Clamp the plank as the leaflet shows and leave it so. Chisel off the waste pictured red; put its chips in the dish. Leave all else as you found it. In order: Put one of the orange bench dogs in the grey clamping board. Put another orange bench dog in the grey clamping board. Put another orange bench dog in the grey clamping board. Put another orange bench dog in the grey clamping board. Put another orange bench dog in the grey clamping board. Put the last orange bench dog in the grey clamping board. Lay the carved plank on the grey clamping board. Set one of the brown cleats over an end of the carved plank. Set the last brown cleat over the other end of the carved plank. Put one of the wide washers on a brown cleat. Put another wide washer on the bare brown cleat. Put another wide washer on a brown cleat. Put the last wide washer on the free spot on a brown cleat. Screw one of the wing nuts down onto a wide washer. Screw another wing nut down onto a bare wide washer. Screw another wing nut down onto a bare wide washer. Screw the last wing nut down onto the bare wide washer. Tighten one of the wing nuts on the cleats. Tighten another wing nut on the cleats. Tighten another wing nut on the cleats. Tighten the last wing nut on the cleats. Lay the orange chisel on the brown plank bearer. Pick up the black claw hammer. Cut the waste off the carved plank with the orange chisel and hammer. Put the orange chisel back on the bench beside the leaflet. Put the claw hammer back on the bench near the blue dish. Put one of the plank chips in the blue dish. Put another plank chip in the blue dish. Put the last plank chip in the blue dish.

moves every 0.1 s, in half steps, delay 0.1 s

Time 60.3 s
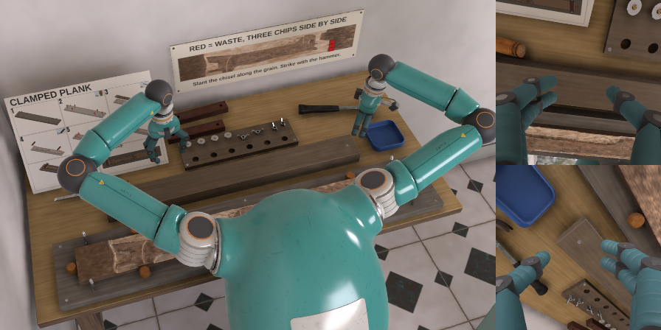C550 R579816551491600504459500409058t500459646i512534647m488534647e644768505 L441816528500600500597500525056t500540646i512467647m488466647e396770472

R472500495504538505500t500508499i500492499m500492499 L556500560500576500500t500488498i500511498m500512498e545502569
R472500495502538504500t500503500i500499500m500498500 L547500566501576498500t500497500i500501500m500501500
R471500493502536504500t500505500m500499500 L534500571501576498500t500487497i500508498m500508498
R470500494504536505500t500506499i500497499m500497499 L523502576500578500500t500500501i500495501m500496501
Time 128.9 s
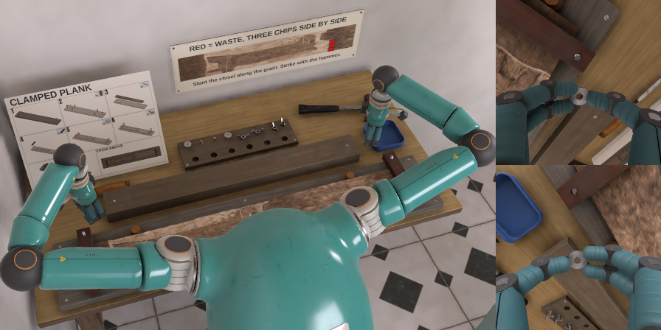C550 R591819537500600500477500403013t500483630i512513631m488513631e637764479 L387822471500600500426500568011t500517630i512492631m488488631e380764397

R565544486500500500500e513492449 L487520484e506498480
R542536492 L491516489500500500500
R518522498
R506508499
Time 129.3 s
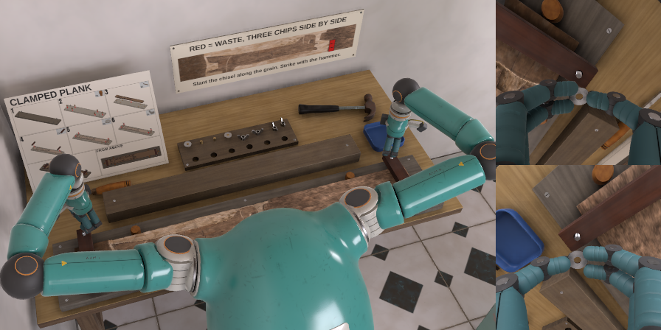C550 R601827535500600500477500403013t500483630i512513631m488513631e639763471 L385826469500600500426500568011t500517630i512492631m488488631e381764394

L500500500
hold
hold
R501504498 L498504499
R503508499 L497508498
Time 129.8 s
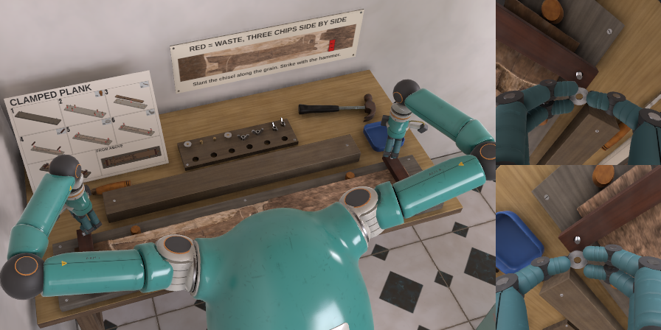C550 R602827535500600500477500403013t500483630i512513631m488513631e639763471 L385826469500600500426500568011t500517630i512492631m488488631e381764394

R506508499 L496508495
R506508499 L496508495
R504508498 L496508495
R504508498 L496508495
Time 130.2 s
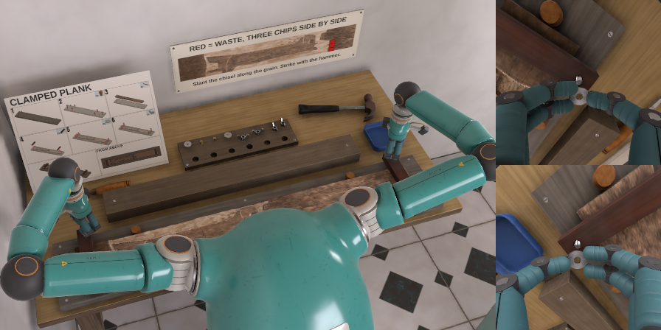C550 R602829535500600500477500403013t500483630i512513631m488513631e639762470 L384828468500600500426500568011t500517630i512492631m488488631e381763393

R506508499 L496508495
R506510499 L498508496
R506510499 L498510496
R506508499 L496510495
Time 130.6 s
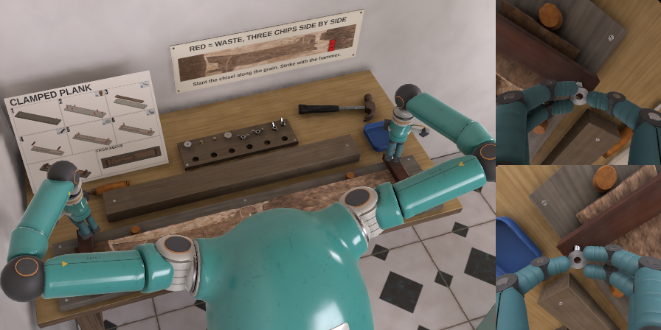C550 R604831535500600500476500403013t500483630i512513631m488513631e639762470 L383830467500600500426500568011t500517630i512492631m488488631e382763393

R504508498 L498508496
R503510499i500496498 L499508497
R503510499 L498510499
R500510500 L498510499
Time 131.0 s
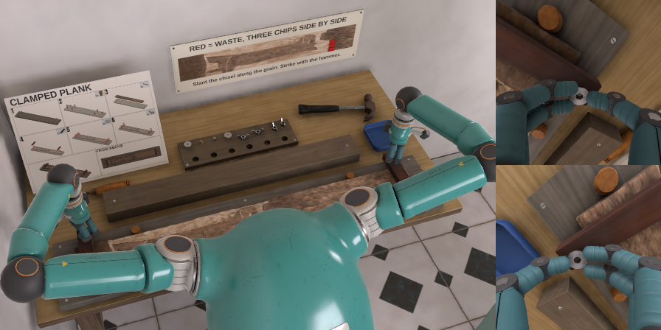C550 R604833534500600500476500403013t500483630i512513631m488513631e639762469 L383832466500600500426500568011t500517630i512492631m488488631e382763392

R500510500 L500510500
R500510500 L500510500
R500510500 L500510500
R500508500 L500510500
